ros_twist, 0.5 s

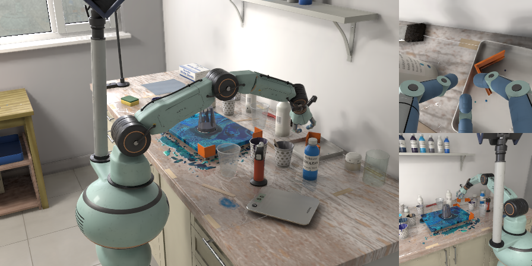R 795 51 999, 49 39 -78, -18 -83 -52, 25, tips 0 -20 147, 18 10 146, -18 10 147. Base. Camera -422 -1382 1800, 40 82 -41, 89 -45 -2

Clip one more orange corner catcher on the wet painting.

twist: {linear: {x: 0.031, y: -0.016, z: -0.003}, angular: {x: 0.08, y: 0.00, z: -0.05}}
gripper: {position: 0.025}
thumb: {thumb_x: 0.000, thumb_y: 0.000, thumb_z: 0.000}
index: {index_x: 0.000, index_y: 0.000, index_z: 0.000}
middle: {middle_x: 0.000, middle_y: 0.000, middle_z: 0.000}
cmd_vel: {linear: {x: 0.000, y: 0.000}, angular: {z: 0.000}}
